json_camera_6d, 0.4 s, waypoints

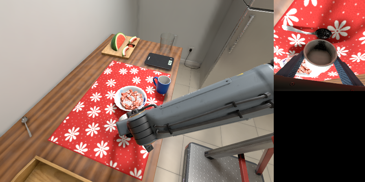R -43 144 618, -23 16 96, -92 29 -27, 87. Camera 636, 3 -66 -75
{"arm": {"position": [-0.043, 0.144, 0.618], "rotation": [0.319, 0.944, -0.083, -0.920, 0.287, -0.267], "gripper": 0.087}}

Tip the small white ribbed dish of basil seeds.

{"arm": {"position": [-0.063, 0.130, 0.621], "rotation": [0.333, 0.791, -0.513, -0.940, 0.238, -0.243], "gripper": 0.078}}
